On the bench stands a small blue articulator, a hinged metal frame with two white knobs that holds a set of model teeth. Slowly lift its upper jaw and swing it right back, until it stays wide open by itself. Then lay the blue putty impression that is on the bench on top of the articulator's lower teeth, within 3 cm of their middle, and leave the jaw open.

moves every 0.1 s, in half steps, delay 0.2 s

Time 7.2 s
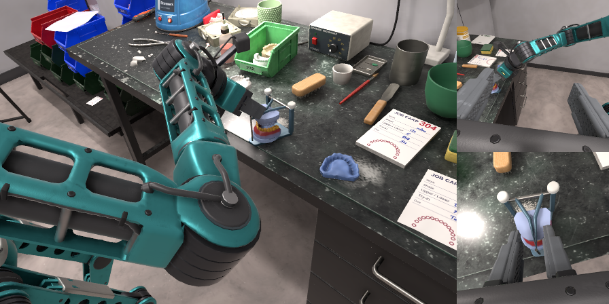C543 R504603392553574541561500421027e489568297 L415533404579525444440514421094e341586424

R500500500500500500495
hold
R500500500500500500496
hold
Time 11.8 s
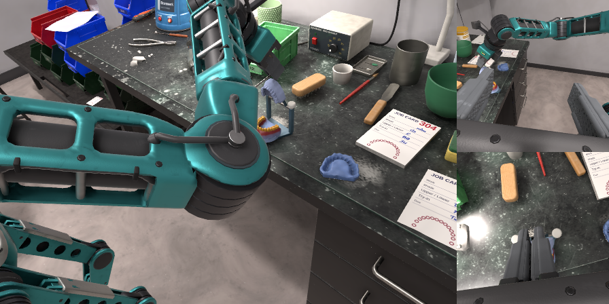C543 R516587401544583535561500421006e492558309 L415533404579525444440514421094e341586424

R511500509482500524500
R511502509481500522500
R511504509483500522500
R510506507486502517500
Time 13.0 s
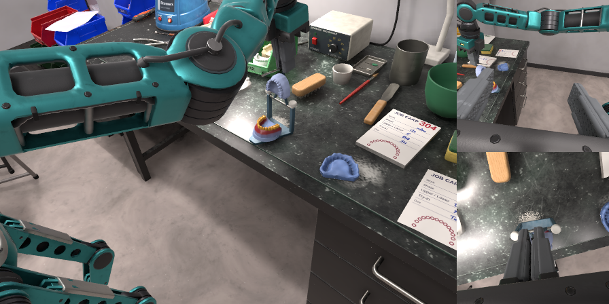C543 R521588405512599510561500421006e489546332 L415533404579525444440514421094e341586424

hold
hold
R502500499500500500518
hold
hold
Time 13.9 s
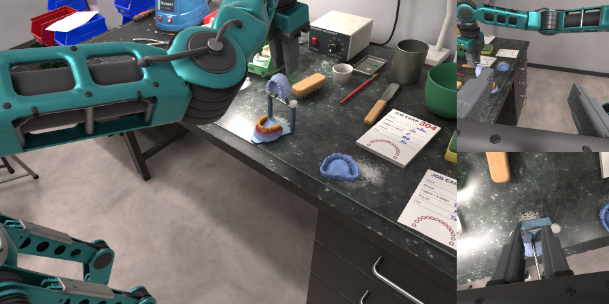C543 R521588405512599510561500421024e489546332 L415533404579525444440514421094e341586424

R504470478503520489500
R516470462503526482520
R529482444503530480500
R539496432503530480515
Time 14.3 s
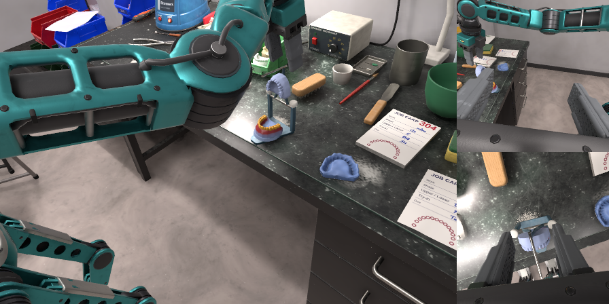C543 R521583403519598510554498416052e490546329 L415533404579525444440514421094e341586424

R543506431503530480500
R541512434503530482515
R538520439503530482500
R536526444503530480509
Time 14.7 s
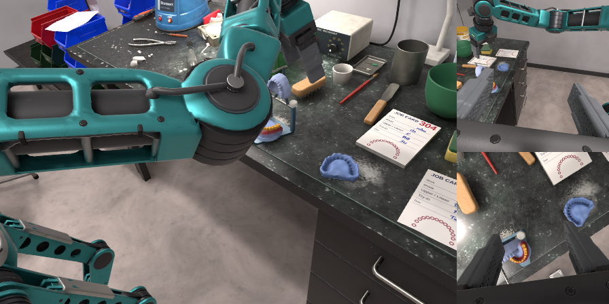C543 R529581389535593506532494406076e494549316 L415533404579525444440514421094e341586424

R531532449503530480500
R526536455503530480500
R524544460503530480500
R522550467503530480500
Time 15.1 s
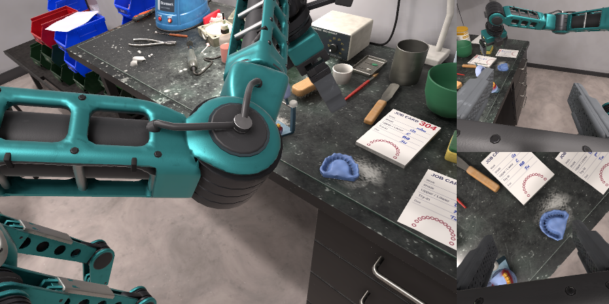C543 R537587376549587498508493401094e495553306 L415533404579525444440514421094e341586424

R517556472503530480500
R512560478503528480500
R506554486504524484500
R504540493503516489500
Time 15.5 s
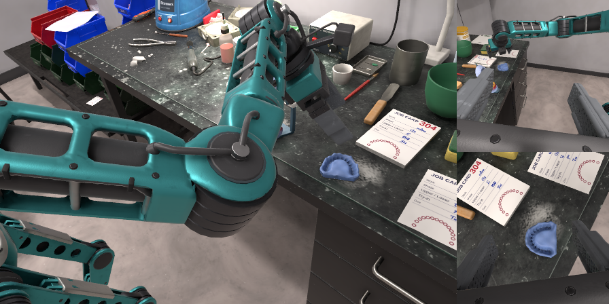C543 R542598368560579487484496401094e493558303 L415533404579525444440514421094e341586424

R501522496500508494500
hold
hold
R500500500500500500500
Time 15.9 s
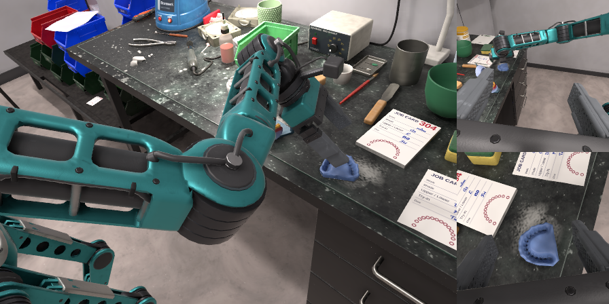C543 R543607366565573480471500404094e491563305 L415533404579525444440514421094e341586424

R500500500500500500497
R502510501
R506522500500500500497
R508536500500500500497
R508544498500502500497
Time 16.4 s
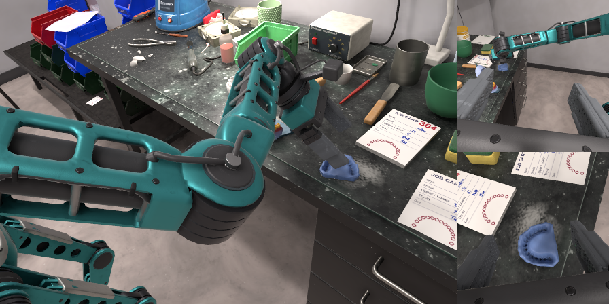C543 R543609366565573480471500404089e491563305 L415533404579525444440514421094e341586424

R506544498500500500497
R504538499500500500497
R500526500500500500497
R500514500500500500497
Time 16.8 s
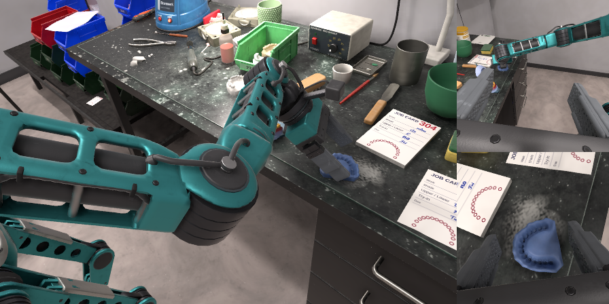C543 R545618366565573480470500404083e489566307 L415533404579525444440514421094e341586424

R500506500500500500497
R500502500500500500497
R500500500502500499497
R500500500502500499497
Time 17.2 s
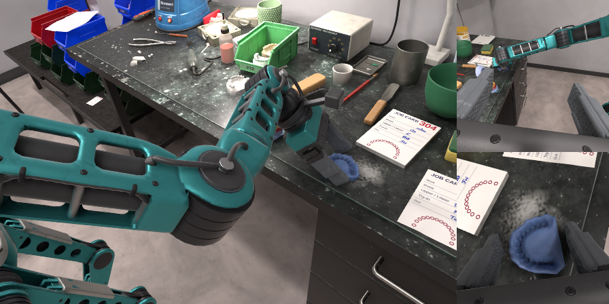C543 R545621366565573479470500405077e488567308 L415533404579525444440514421094e341586424

R500500500500500500497
R500500500498500501497
R500500500500500500497
R500500500500500500497
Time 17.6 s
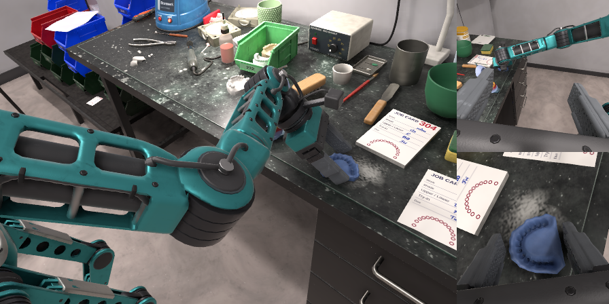C543 R545621366565573480470500405071e488567307 L415533404579525444440514421094e341586424

R500500500500500500497
R501500502500500500497
R500500500500500500497
R500500500500500500497
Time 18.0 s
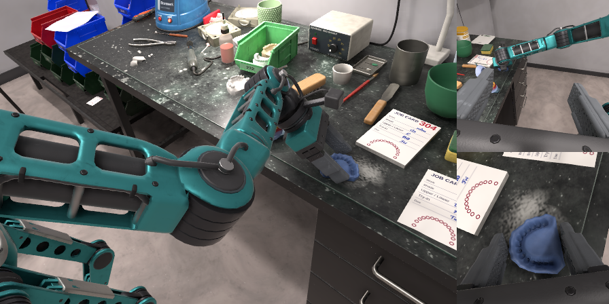C543 R545621366565573480470500405065e488567308 L415533404579525444440514421094e341586424

R500500500500500500497
R500500500500500500497
hold
R500500500500500500497
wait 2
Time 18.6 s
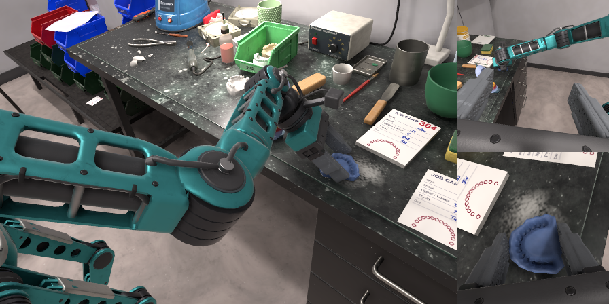C543 R545621366565573480470500405061e488567308 L415533404579525444440514421094e341586424

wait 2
R496484501500492500500
R493466504500484500500
R483450507500476500500
R469446509500468500500
R451456512500464500500
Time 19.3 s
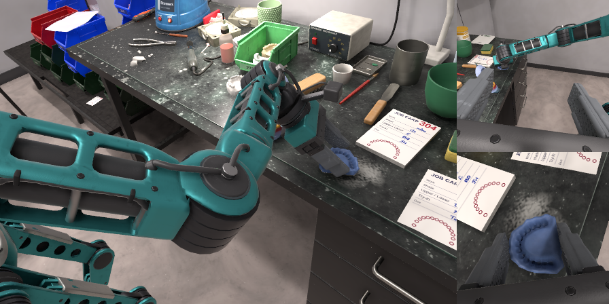C543 R543616366566573485478500402061e489566305 L415533404579525444440514421094e341586424

R437472514500464500500
R428484517500464500500
R423490520498464501500
R427494528498464501500
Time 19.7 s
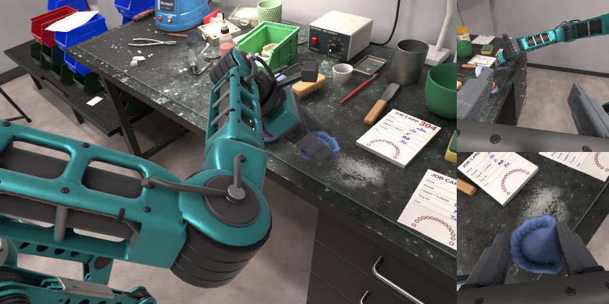C543 R532607369568573504506500400061e491563294 L415533404579525444440514421094e341586424

R432498537500464500500
R443500546501464502500
R449502554501464502500
R460504564500464500500
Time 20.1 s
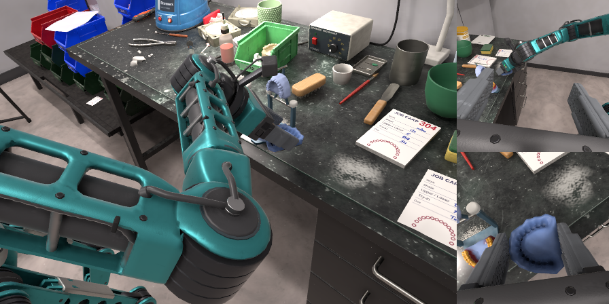C543 R516606376564573523533500406061e491563291 L415533404579525444440514421094e341586424

R468506568500466500500
R479506556500474500500
R489504541500482500500
R495502520
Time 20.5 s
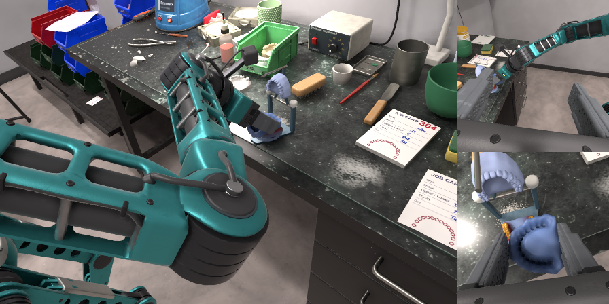C543 R507607390556573538557500418061e491564296 L415533404579525444440514421094e341586424

hold
hold
R510506507
R521512515
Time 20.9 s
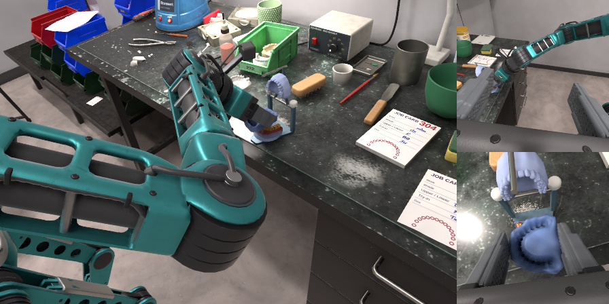C543 R506607394554574541561499421061e491564299 L415533404579525444440514421094e341586424

R519514515
R514514513
R509514508
R505512503
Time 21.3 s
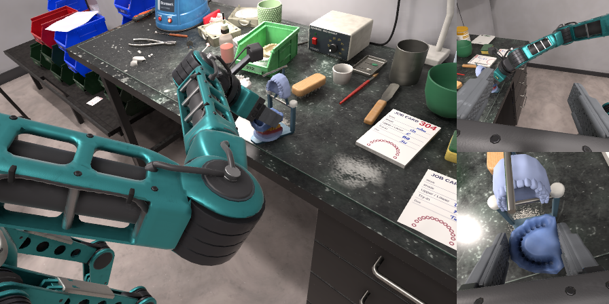C543 R510610397554574541561500421061e490565302 L415533404579525444440514421094e341586424

R500508500
hold
hold
hold
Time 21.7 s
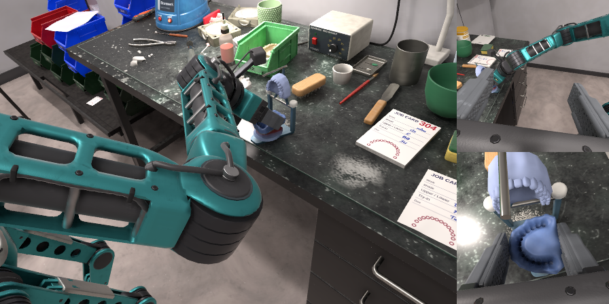C543 R511612397554573541561500421061e490566302 L415533404579525444440514421094e341586424

R500502500500500500517
hold
hold
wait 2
R500498500
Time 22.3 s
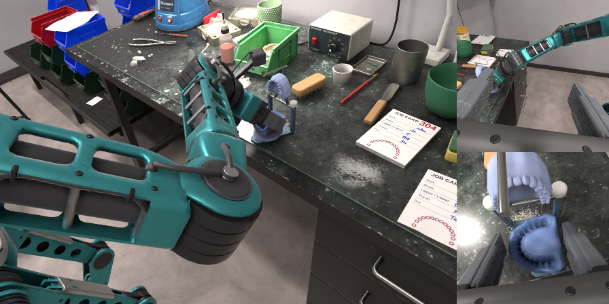C543 R511612397554573541561500421077e490566302 L415533404579525444440514421094e341586424

R498496499500500500506
R490488493
R481478485500500500511
R470466475
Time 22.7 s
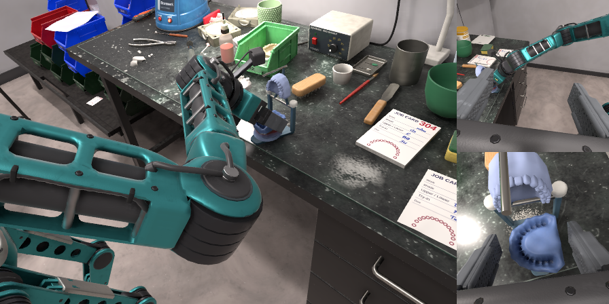C543 R510612397554573541561500421084e490566302 L415533404579525444440514421094e341586424

R462456469
R454442465
R454430463
R454426463
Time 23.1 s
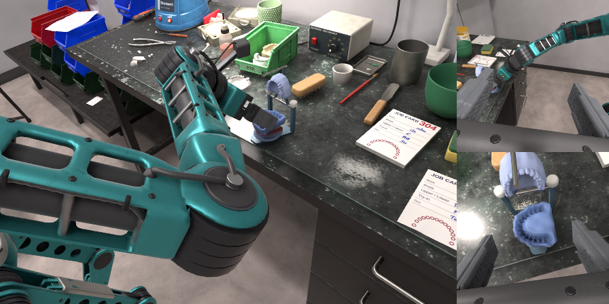C543 R503603391554573541561500421094e491564298 L415533404579525444440514421094e341586424

R457432467
R467448474
R479466485
R490484495
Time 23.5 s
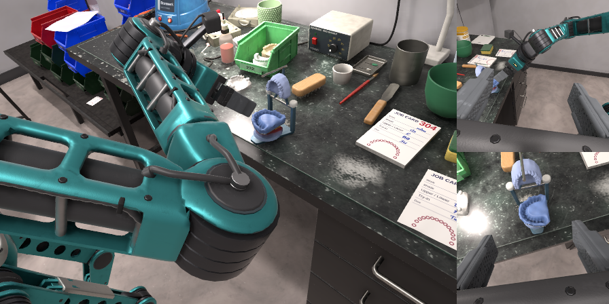C543 R493588384554573542561500421094e493559294 L415533404579525444440514421094e341586424

R498494499
hold
hold
hold
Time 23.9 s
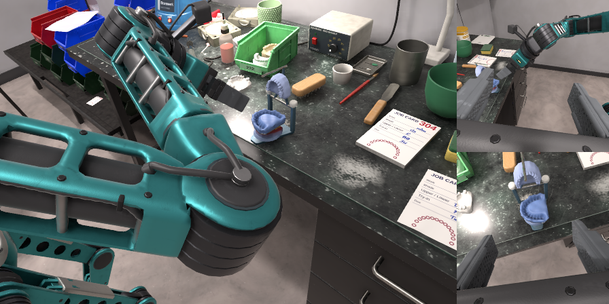C543 R491585382554573541561500421094e494558295 L415533404579525444440514421094e341586424

hold
hold
hold
hold
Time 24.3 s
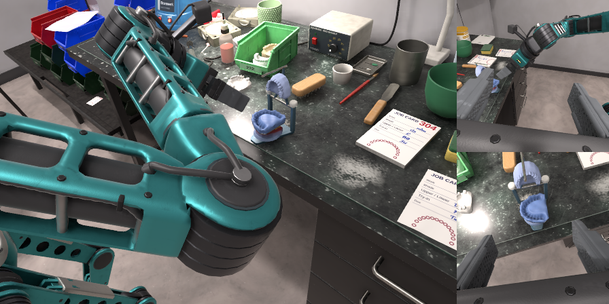C543 R491585382554573541561500421094e494558295 L415533404579525444440514421094e341586424

hold
hold
hold
hold
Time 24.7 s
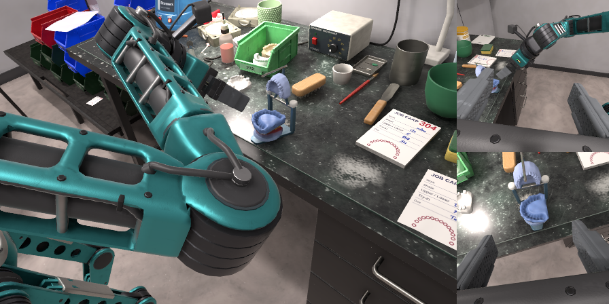C543 R491585382554573541561500421094e494558295 L415533404579525444440514421094e341586424

done
